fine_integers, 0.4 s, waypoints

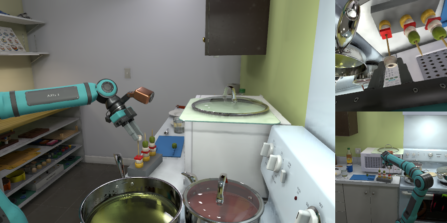R 475 135 173, 59 -19 -79, 31 95 0, 28. Base. Camera 642 -783 491, -5 97 -23, 100 5 -2
47452,13483,17330,3935,24503,-1342,2821,0,0,0

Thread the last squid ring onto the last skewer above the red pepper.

47461,13446,11941,3931,24505,-1339,2701,13,20,0
